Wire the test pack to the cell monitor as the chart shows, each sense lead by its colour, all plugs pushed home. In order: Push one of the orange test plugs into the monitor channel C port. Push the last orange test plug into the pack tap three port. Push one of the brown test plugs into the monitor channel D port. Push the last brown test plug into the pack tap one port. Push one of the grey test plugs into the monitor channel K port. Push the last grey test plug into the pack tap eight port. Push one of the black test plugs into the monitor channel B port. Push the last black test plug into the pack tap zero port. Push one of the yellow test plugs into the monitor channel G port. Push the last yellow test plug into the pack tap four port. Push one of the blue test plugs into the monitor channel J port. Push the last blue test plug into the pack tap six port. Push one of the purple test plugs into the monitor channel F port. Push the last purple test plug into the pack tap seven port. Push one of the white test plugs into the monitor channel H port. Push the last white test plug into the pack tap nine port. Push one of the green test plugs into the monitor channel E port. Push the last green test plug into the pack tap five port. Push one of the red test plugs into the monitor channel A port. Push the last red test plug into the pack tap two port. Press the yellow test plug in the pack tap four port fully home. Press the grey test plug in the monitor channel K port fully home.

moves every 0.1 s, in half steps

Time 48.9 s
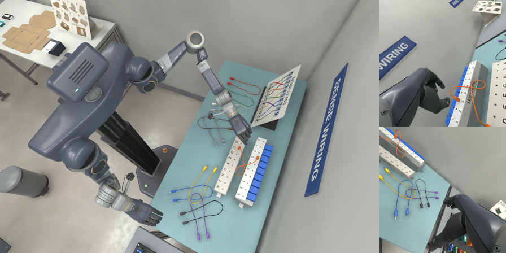C564 R427744263500600500590500457096t515488623i521606624m504606625r487607622l472604602e367757295 L541746343537584461476549584014t515473624i515432626m506457574r490460566l478461559e487677445

L487494512483472519500
L487494512483472519500
L487494510484472517500
L487494510484472517500
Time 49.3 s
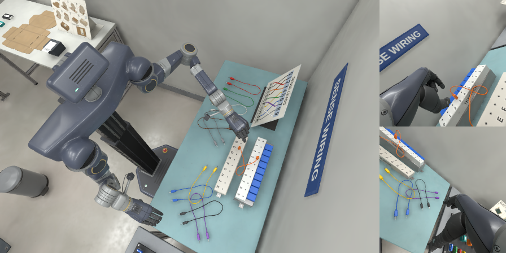C564 R427744264500600500590500457096t515488623i521606624m504606625r487607622l472604602e367757295 L538745346534585459452553570014t515473624i515432626m506457574r490460566l478461559e475704454

L489496511484472517500
L490496509484472517500
L491498507483470515500
L491498507483470515500
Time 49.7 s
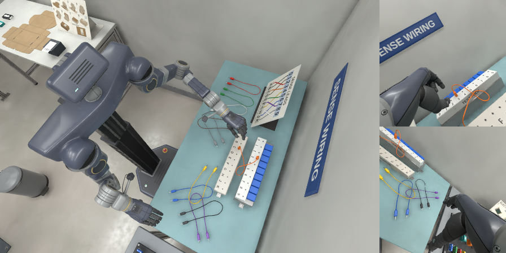C564 R427744264500600500590500457096t515488623i521606624m504606625r487607622l472604602e367757295 L537745348532583455432553550014t515473624i515432626m506457574r490460566l478461559e462728450

L490496509484470517500
L490496509485470515500
L491498507485470515500
L491498507485470515500
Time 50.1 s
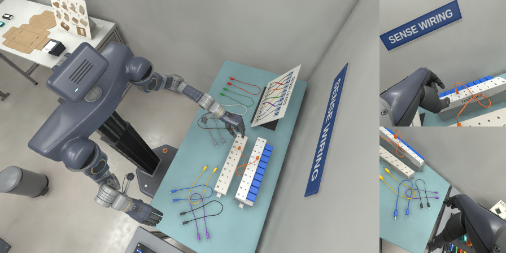C564 R427744263500600500590500457096t515488623i521606624m504606625r487607622l472604602e367757295 L535744350532582453416548526014t515473624i515432626m506457574r490460566l478461559e451743439

L491498505486470514500
L491498505486470514500
L491498505486470514500
L491498505486468514500
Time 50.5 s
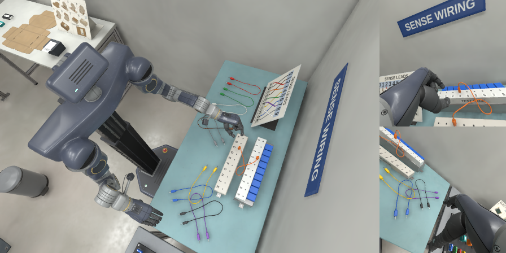C564 R427744263500600500590500457096t515488623i521606624m504606625r487607622l472604602e367757295 L534744351534580451408540501014t515473624i515432626m506457574r490460566l478461559e445751427

L491498505484468513500
L491500505484468513500
L494498504487468512500
L494498504487468512500e518500483
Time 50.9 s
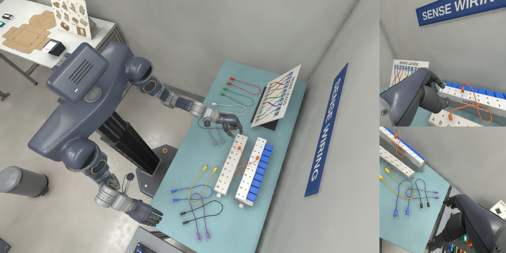C564 R427744263500600500590500457096t515488623i521606624m504606625r487607622l472604602e367757295 L533744351538579451408531477014t515473624i515432626m506457574r490460566l478461559e442755418

L494498504487468512500
L494498504487468512500
L495498502487466512500
L495500502487466510500
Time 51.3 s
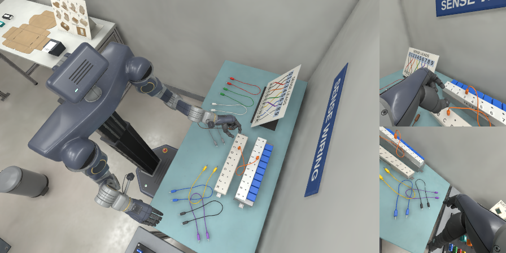C564 R427744263500600500590500457096t515488623i521606624m504606625r487607622l472604602e367757295 L532743352544577454416517449014t515473624i515432626m506457574r490460566l478461559e447754415

L496498500489466511500
L496498500489466511500
L496498500488466508500
L496500500488466508500
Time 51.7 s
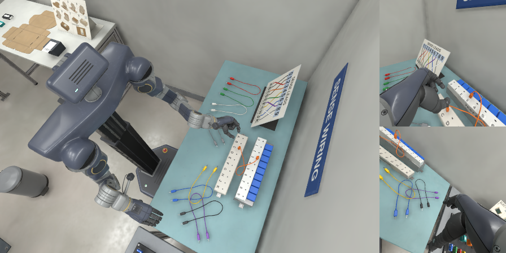C564 R427744263500600500590500457096t515488623i521606624m504606625r487607622l472604602e367757295 L532743352549576458429507430014t515473624i515432626m506457574r490460566l478461559e455752410

L496500500491470507500e541484480
L496498500493476506500
L497498501496486505500
hold
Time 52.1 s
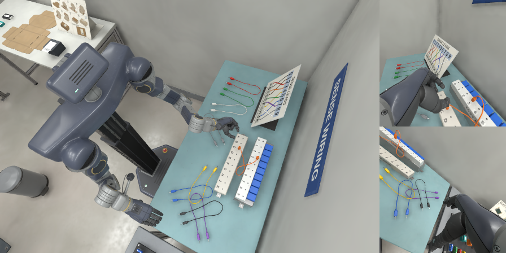C564 R427744263500600500590500457096t515488623i521606624m504606625r487607622l472604602e367757294 L532743352553577463442500418014t515473624i515432626m506457574r490460566l478461559e462750407

L497500501
L497500501500500500500
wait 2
B500500504
B499500516
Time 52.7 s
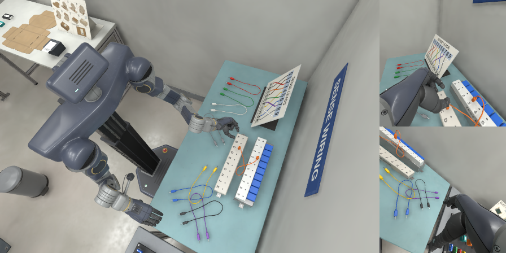C564 R427744263500600500590500457096t515488623i521606624m504606625r487607622l472604602e367757294 L532743352553577463443500418014t515473624i515432626m506457574r490460566l478461559e462750407

B499500533
B498499549
R498498504 B498499559
B498499564
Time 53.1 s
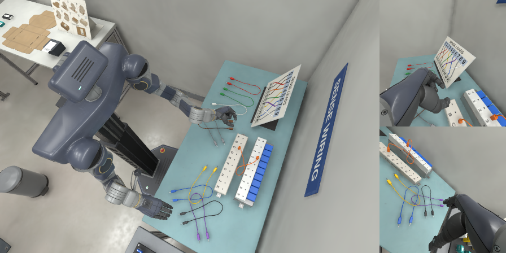C564 R440744270500600500595500470096t515488623i521606624m504606625r487607622l472604602e376757292 L531743373557577471455500411014t515473624i515432626m506457574r490460566l478461559e454750417

B498499564
B497499558
B498499547
B499499533
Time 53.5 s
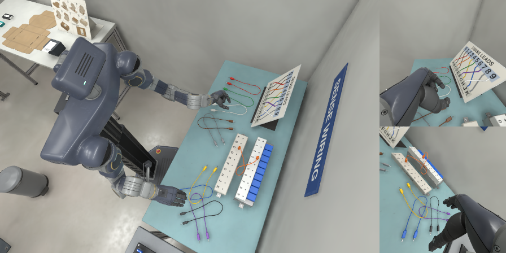C564 R454744281500600500599500487096t515488623i521606624m504606625r487607622l472604602e387757291 L525743398561577481471500404014t515473624i515432626m506457574r490460566l478461559e442750428

B500500516
hold
hold
hold
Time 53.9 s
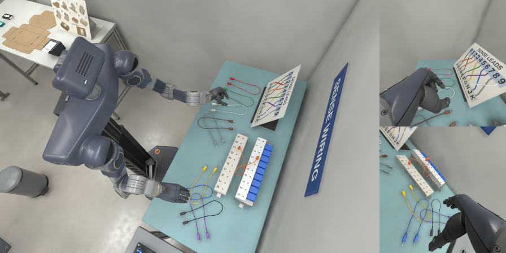C564 R456744283500600500599500489096t515488623i521606624m504606625r487607622l472604602e389757292 L525744402562577483473500404014t515473624i515432626m506457574r490460566l478461559e441750429

hold
L495510502501496498500
L493526501501494498500
L491552501501494498500
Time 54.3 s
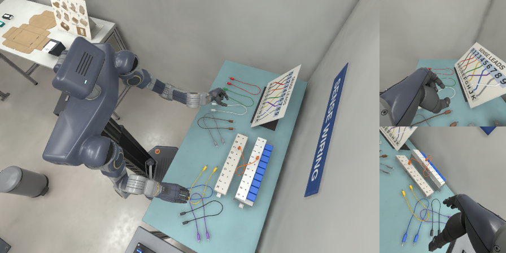C564 R456744283500600500599500489096t515488623i521606624m504606625r487607622l472604602e389757292 L524746402563576485476500403014t515473624i515432626m506457574r490460566l478461559e439751429

L490576503501496498500
L490588504
L488588504e435520484
L490588503e442516483
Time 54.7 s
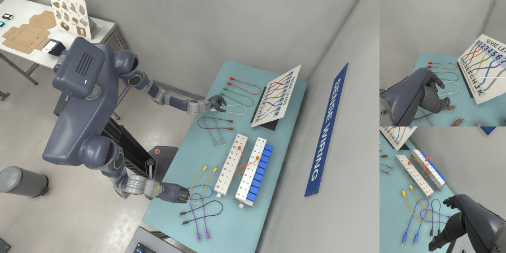C564 R456744283500600500599500489096t515488623i521606624m504606625r487607622l472604602e389757292 L522764402563576486477501403014t515473624i515432626m506457574r490460566l478461559e425756425

L495588502e450512480
L499590502500502500500e460508481
L504586502500504500500e472504489
L506568500499504502500
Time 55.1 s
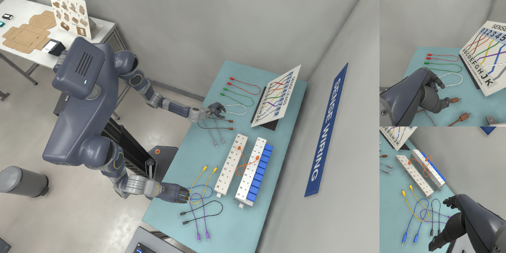C564 R456744283500600500599500489096t515488623i521606624m504606625r487607622l472604602e389757292 L522784402563576485476501403014t515473624i515432626m506457574r490460566l478461559e416758422

L509546499499504502500
L506522500
hold
L497498501
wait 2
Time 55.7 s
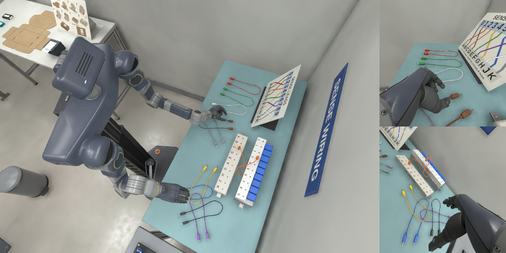C564 R456744283500600500599500489096t515488623i521606624m504606625r487607622l472604602e389757292 L524791402562577484474500403014t515473624i515432626m506457574r490460566l478461559e416758422

hold
L510502496
L523506492498502499500
L530512491498504499500
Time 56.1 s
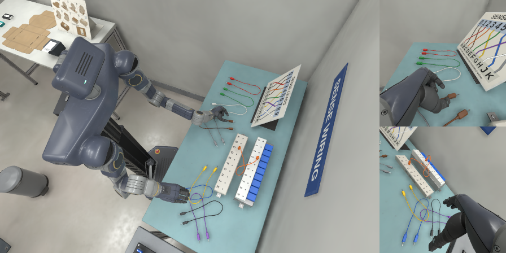C564 R456744283500600500599500489096t515488623i521606624m504606625r487607622l472604602e389757292 L527792401562576483473500404014t515473624i515432626m506457574r490460566l478461559e420757423

L531518489500504500500
L521530491
L510536497500502500500
L500528500
